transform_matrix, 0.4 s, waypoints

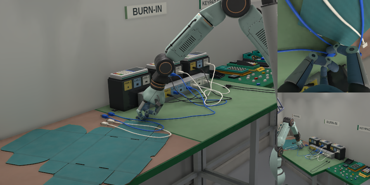R 466 292 802, 32 13 -94, 87 36 34, 24, tips 0 28 99, 14 8 133, -15 8 133. Base. Camera -580 1333 1338, 69 -67 -27, -70 -71 -6
matrix: -0.378 0.869 0.320 0.466 0.926 0.356 0.128 0.292 -0.003 0.345 -0.939 0.802; gripper: 0.024; thumb: 0.000 0.028 0.099; index: 0.014 0.008 0.133; middle: -0.015 0.008 0.133
base: 0.000 0.000 0.000

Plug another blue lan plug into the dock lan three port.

gripper: 0.019; thumb: 0.000 0.027 0.099; index: 0.009 0.005 0.134; middle: -0.010 0.005 0.134
